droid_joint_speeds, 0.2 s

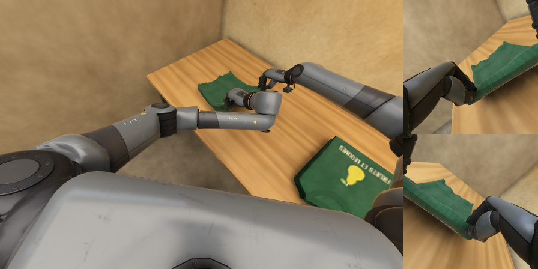R joints 58 61 -67 81 104 -28 -27, 703 -213 116, 17 17 -97, 70 68 24, 2, tips 16 35 124, 24 53 126, 6 55 125, -13 50 122. L joints 58 3 -74 76 12 -115 117, 561 -67 117, 17 18 -97, -69 -68 -24, 0, tips 15 -37 124, 24 -51 125, 6 -52 125, -13 -47 121. Torso joints 685. Base. Head 9 62. Camera 114 9 621, 46 7 -88, 16 -99 0

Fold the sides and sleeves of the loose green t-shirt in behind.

[0.20, 0.02, -0.09, 0.03, -0.13, -0.17, 0.26, 1.00, 0.000, 0.000, 0.000, 0.000, 0.000, 0.000, 0.000, 0.000, 0.000, 0.000, 0.000, 0.000, 0.26, 0.21, -0.05, 0.24, 0.48, -0.03, 0.13, 1.00, 0.000, 0.000, 0.000, 0.000, 0.000, 0.000, 0.000, 0.000, 0.000, 0.000, 0.000, 0.000, 0.001, 0.000, 0.000, 0.00, 0.00, 0.00]
